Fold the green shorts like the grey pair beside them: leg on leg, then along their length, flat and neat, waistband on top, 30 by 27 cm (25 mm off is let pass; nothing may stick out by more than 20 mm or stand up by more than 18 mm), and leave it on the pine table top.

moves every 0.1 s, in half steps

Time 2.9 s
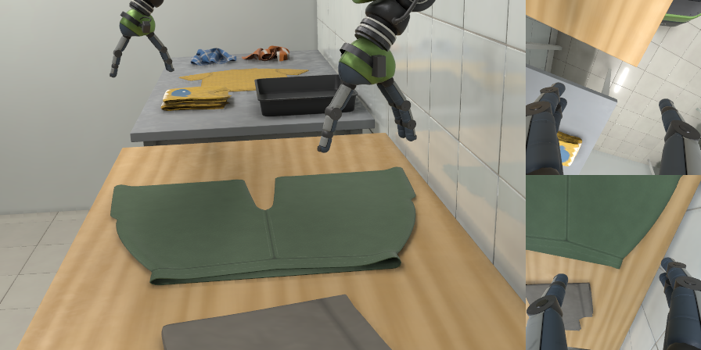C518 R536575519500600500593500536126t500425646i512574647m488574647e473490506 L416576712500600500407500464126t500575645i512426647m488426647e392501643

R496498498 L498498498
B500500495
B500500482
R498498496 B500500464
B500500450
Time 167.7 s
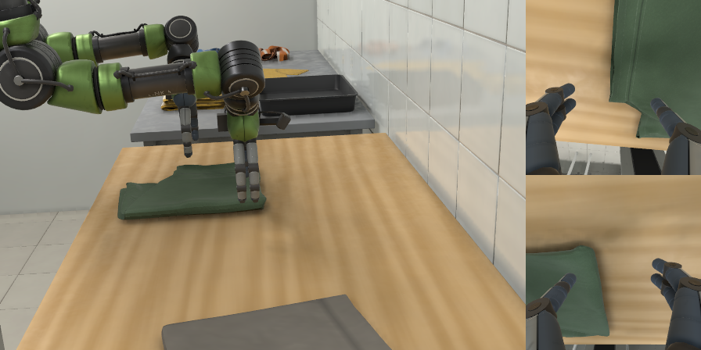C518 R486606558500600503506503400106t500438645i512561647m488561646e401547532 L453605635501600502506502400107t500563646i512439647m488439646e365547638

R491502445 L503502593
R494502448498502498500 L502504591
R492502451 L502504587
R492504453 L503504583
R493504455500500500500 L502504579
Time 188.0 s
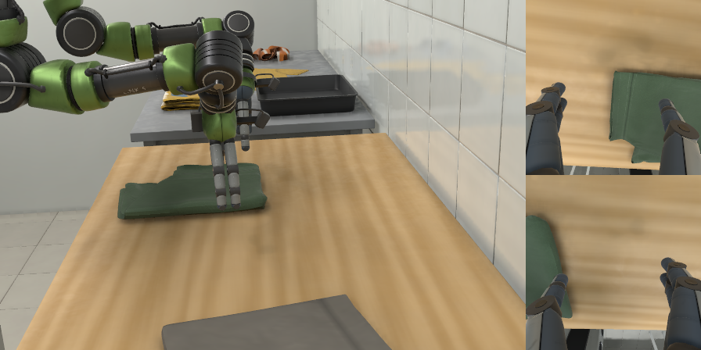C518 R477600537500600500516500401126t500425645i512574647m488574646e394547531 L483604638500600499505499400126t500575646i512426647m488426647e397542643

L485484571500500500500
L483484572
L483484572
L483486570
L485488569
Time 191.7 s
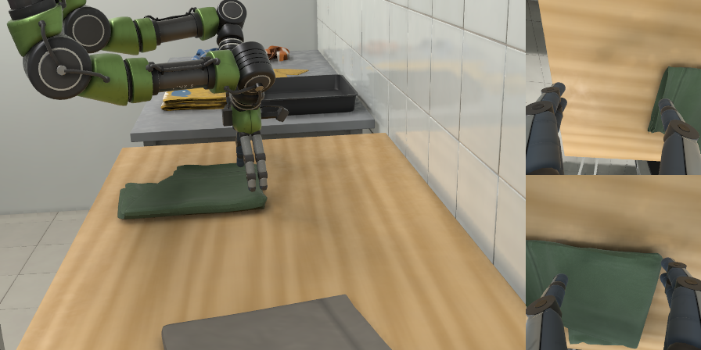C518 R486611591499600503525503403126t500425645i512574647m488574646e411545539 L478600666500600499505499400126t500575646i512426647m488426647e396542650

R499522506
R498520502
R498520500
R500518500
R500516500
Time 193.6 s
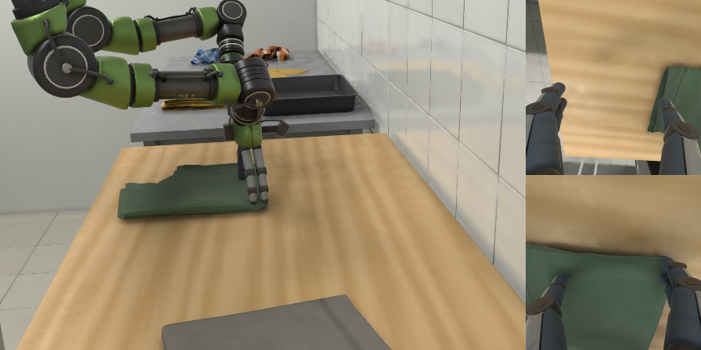C518 R486618592499600503525503403126t500425645i512575647m488575646e413544540 L477600666500600499505499400126t500575646i512426647m488426647e397542650

hold
R498504498i500499500
R498506498
hold
R498506500
hold
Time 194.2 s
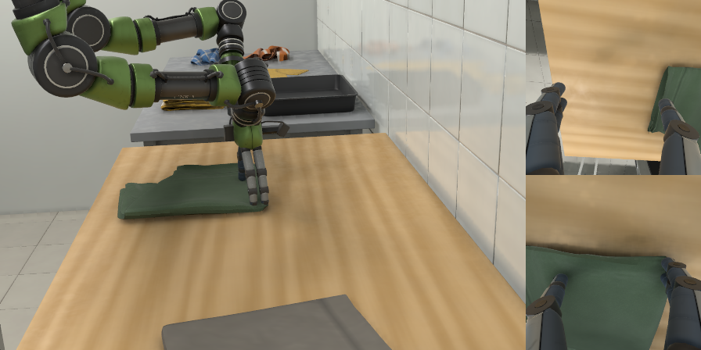C518 R486619592500600502524502403126t500425645i512574647m488575646e413544540 L477600666500600499505499400126t500575646i512426647m488426647e397542650

R498506498m500497502
R498506498
R498508498m500496502
hold
Rm500495502
hold
Rt500499500
Ri500498500
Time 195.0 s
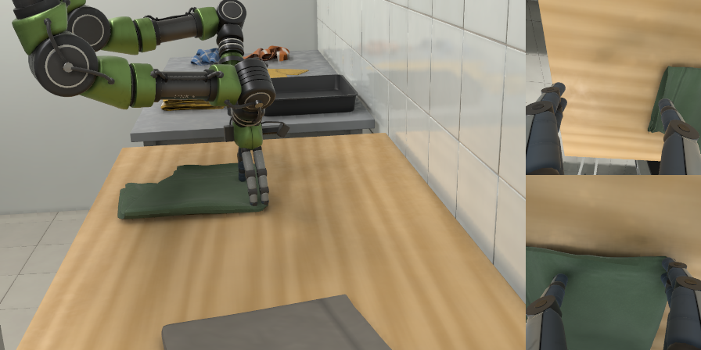C518 R487619592500600501524501403126t500424645i512574646m488575646e414544540 L477600666500600499505499400126t500575646i512426647m488426647e397542651

Rm500494502
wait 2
R498496498502500500500i500499501
R496490499504500499500t500501500
R496484499m500494502
R495478497504500501500i500499501m500495502
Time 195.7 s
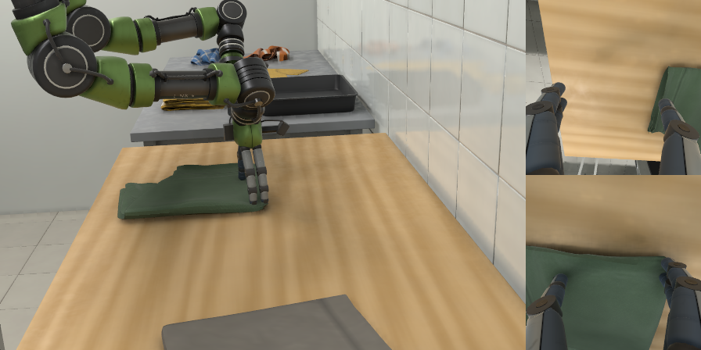C518 R486618592500600502524502403126t500425645i512573647m488573647e413544540 L478600666500600499505499400126t500575646i512426647m488426647e397542650

R495476497504502501500m500496502
R493476497502506502500m500498501
R485476496504514501500i500501499m500503499
R475480494504520501500i500501499m500504498
R468486491504522499500
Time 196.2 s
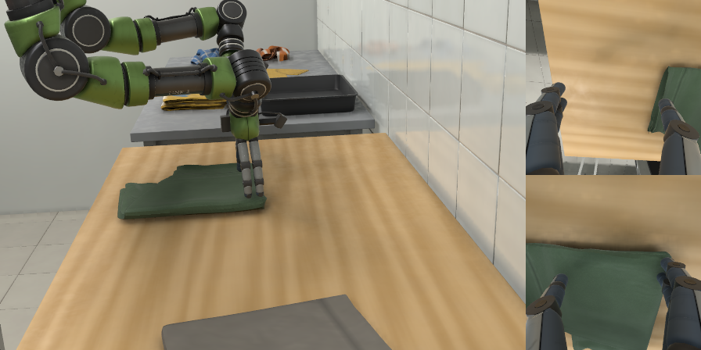C518 R485614592499600504518504402126t500425645i512573647m488571648e409545538 L478600666500600499505499400126t500575646i512426647m488426647e396542650

R466492489502520500500
R464502490
R466510489m500501500
R474516492
R483518495
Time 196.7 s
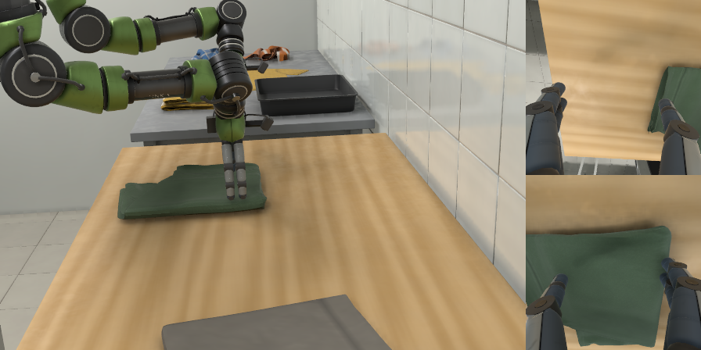C518 R478614590500600505510505401126t500425645i512574646m488574646e401546535 L477600666500600499505499400126t500575646i512426647m488426647e397542650

R491518497
R494520499
R496518499
R498516498
R498512498
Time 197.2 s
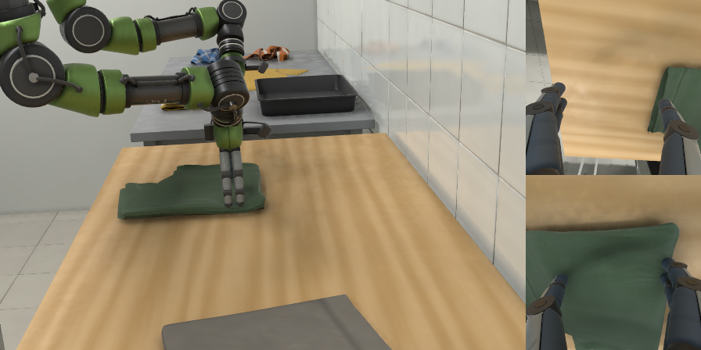C518 R477618590500600505510505401126t500425645i512574646m488574647e401546535 L478600666500600499505499400126t500575646i512426647m488426647e397542650

hold
R498506498502500500500
Ri500500501
hold
Ri500499501
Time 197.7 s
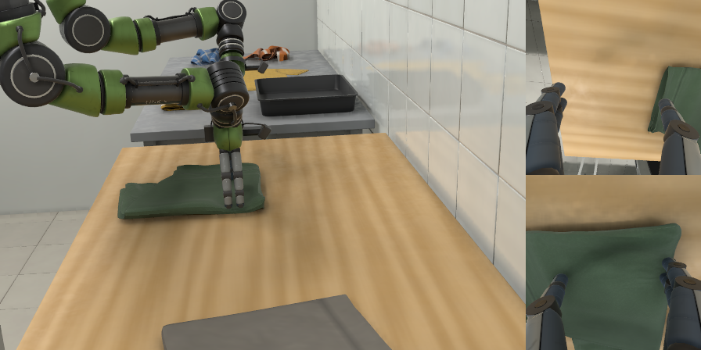C518 R477618590500600504510504401126t500425645i512574647m488574647e401546535 L477600666500600499505499400126t500575646i512426647m488426647e397542650

hold
hold
hold
R497506496
Ri500499500
hold
R497506496
R497508496
hold
hold
hold
Rm500501500
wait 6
R497508496
R500498498500500500500
R498496498502500500500
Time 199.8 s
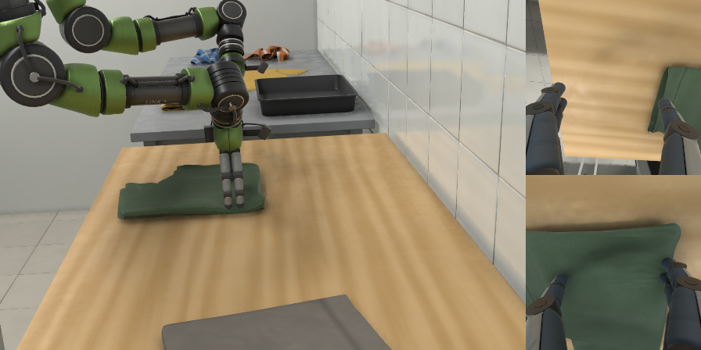C518 R477619590500600503509503400126t500425645i512574646m488574647e401546535 L477600666500600499505499400126t500575646i512426647m488426647e397542651

R497494496506500501500
R497490496
R495484497
R493480497i500498500
R491478497i500499500
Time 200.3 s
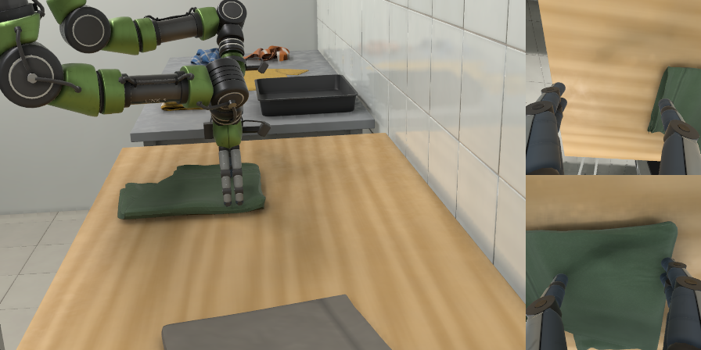C518 R477616589500600505509505401126t500425645i512573647m488575647e400547534 L478600666500600499505499400126t500575646i512426647m488426647e397542650

R481478497i500501500
R471480497m500499500
R461486496i500501500
R455494495
R455502495
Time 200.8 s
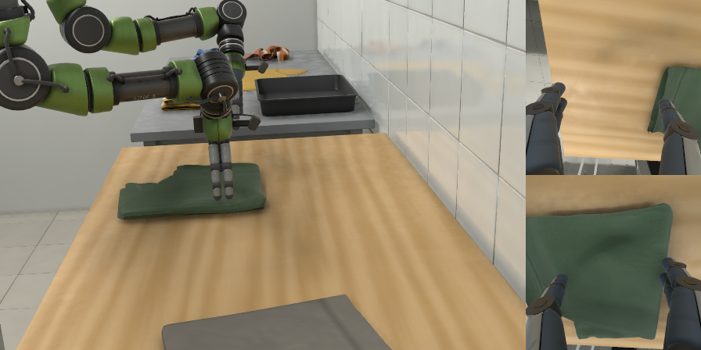C518 R471613589500600506509506401126t500425645i512574647m488574647e395547532 L478600666500600499505499400126t500575646i512426647m488426647e397542650

R459510494
R469516497
R479518497
R489520498
R494520499
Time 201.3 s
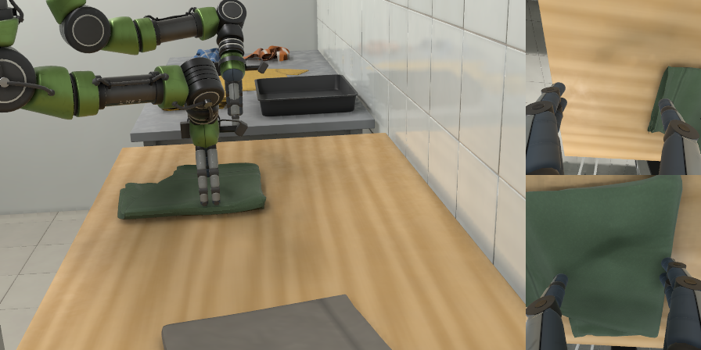C518 R466616588500600506509506401126t500425645i512574647m488574647e390547530 L477600666500600499505499400126t500575646i512426647m488426647e397542650

R496520499
R498516498
R498514498
hold
hold
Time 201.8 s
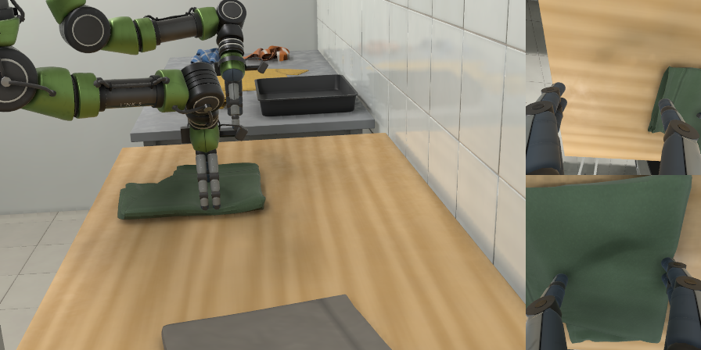C518 R466618588500600504510504401126t500425645i512574647m488576645e391547530 L477600666500600499505499400126t500575646i512426647m488426647e397542650

Rm500496502
hold
hold
Rm500496502
Rm500495502
R495506497
R495508497m500495502
Rm500495502
hold
hold
Rm500494502
R496508499
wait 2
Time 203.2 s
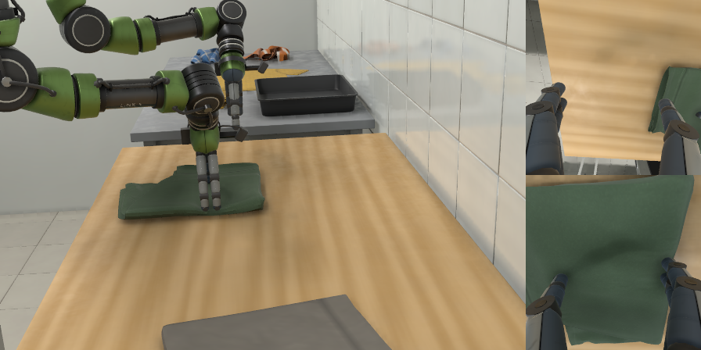C518 R466619588500600504510504401126t500425645i512574647m488575646e391547531 L477600666500600499505499400126t500575646i512426647m488426647e397542651

hold
Ri500499500m500494503
hold
Rm500493503
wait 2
R498498498502500502500
R496494499504502501500
R496490499
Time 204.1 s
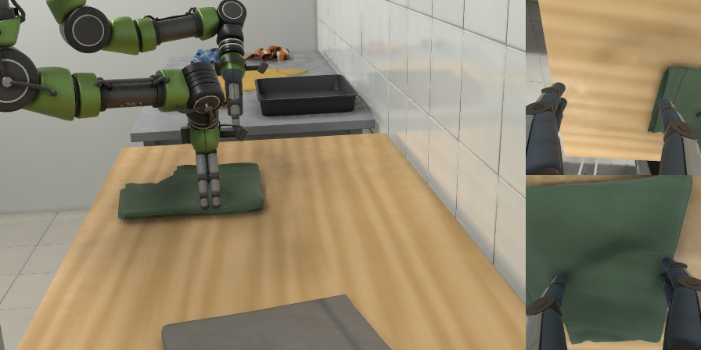C518 R466618588500600504510504401126t500425645i512574646m488573647e391547531 L478600666500600499505499400126t500575646i512426647m488426647e397542651

R496484499i500500501m500494502
R498478498
R498474500m500497501
R502470500m500499500
R506468497m500503499
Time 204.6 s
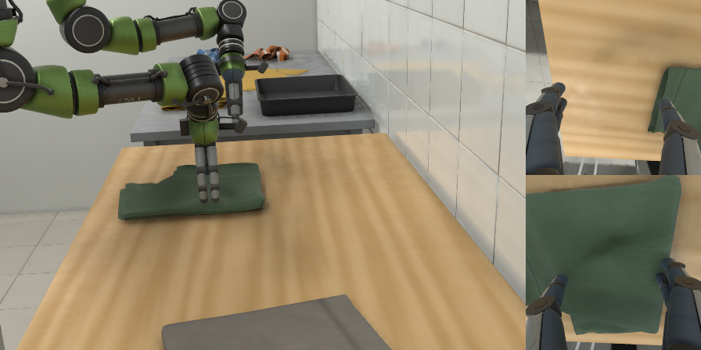C518 R466614588500600505509505401126t500425645i512574647m488569649e390547530 L477600666500600499505499400126t500575646i512426647m488426647e397542650

R515468492500500502500m500505498
R526468486498498502500
R538470482i500500499
R545472479
R545476477498500500500
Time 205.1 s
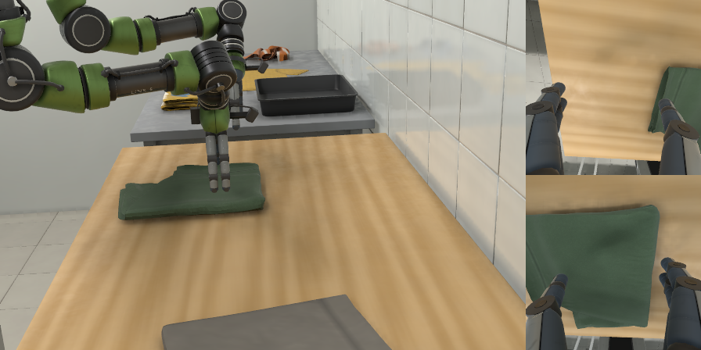C518 R472608585499600505510505401126t500425645i512573647m488573647e394547532 L478600666500600499505499400126t500575646i512426647m488426647e397542650

R541480479
R528486485
hold
hold
hold
hold
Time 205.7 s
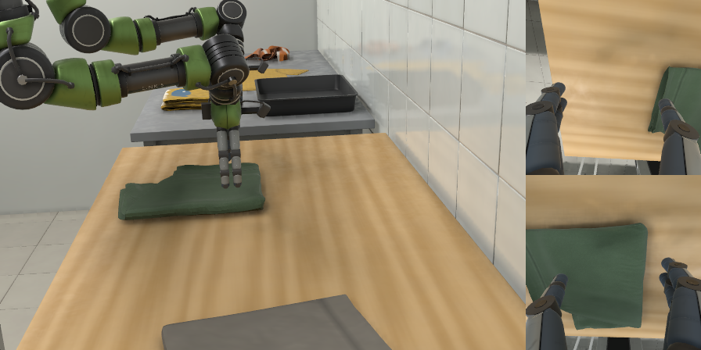C518 R477606583499600504510504401126t500425645i512574646m488573647e398547533 L477600666500600499505499400126t500575646i512426647m488426647e397542650

R500496486500498498500
R502494471
R505492457498498500500
R506490448498498500500
R509488442498498500500
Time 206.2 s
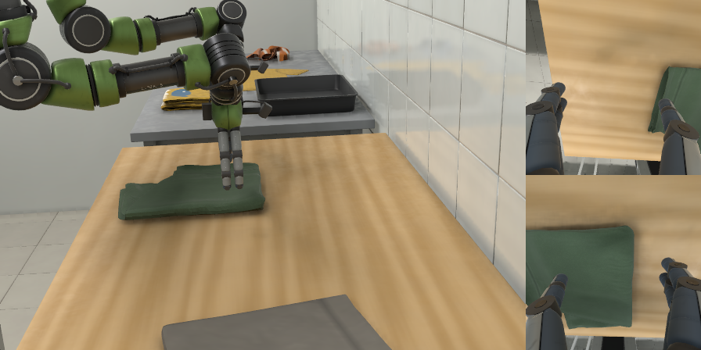C518 R478604576499600504511504401126t500425645i512574646m488573647e397547532 L477600666500600499505499400126t500575646i512426647m488426647e397542650

R508488436498496498500
R509486430
R510486425
R510486423498498498500
R512486423496496499500
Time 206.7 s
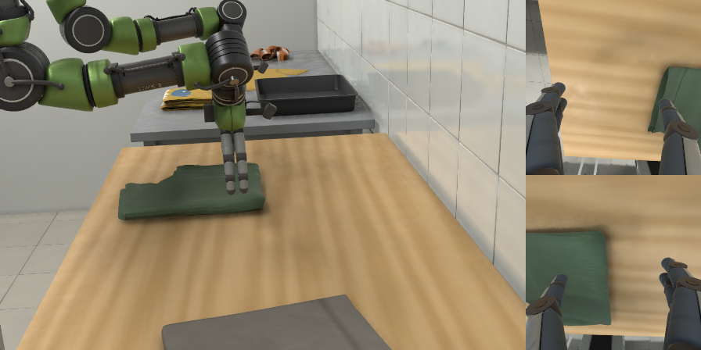C518 R480602562500600503513503401126t500425645i512574646m488573647e397547532 L478600666500600499505499400126t500575646i512426647m488426647e397542650

R510484423
R512484423
R510486425498498500500
R509486428498496500500
R508488434
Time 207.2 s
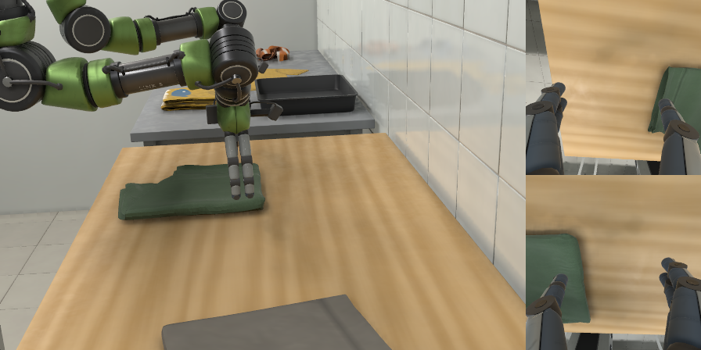C518 R483599547500600501515501401126t500425645i512574646m488573647e398547531 L478600666500600499505499400126t500575646i512426647m488426647e397542650

R508488438496496499500
R508490446
R507490454
R503492469
hold
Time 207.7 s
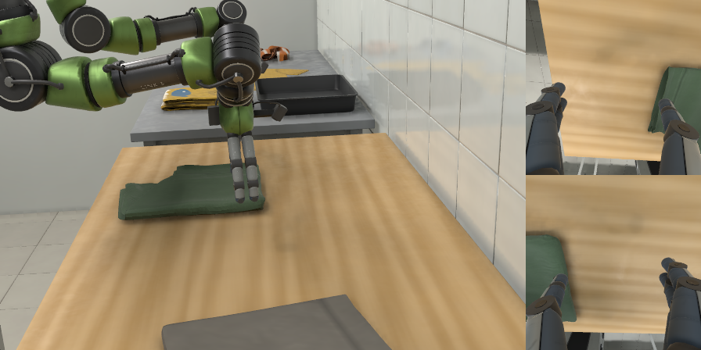C518 R484597538501600500516500401126t500425645i512574646m488573647e401547530 L478600666500600499505499400126t500575646i512426647m488426647e397542650

hold
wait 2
R499500504500502500500t500505500i500495500m500496500
R500502510500504500500t500512500i500487500m500488500
R501504516t500512500i500487500
R501506520500506500500t500511500i500488500m500489500
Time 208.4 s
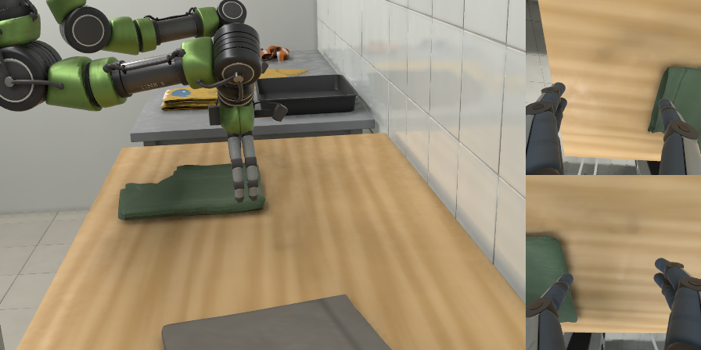C518 R485598538500600500515500401111t500435646i512563647m488564647e401547530 L478600666500600499505499400126t500575646i512426647m488426647e397542650

R501506522500506500500t500511500i500488500m500490500
R502506524500508500500t500511500i500488500m500489500
R502508526500508500500t500511500i500488500m500489500
R504508528500510500500t500511500i500488500m500489500
R505508530500510500500t500511500i500488500m500489500
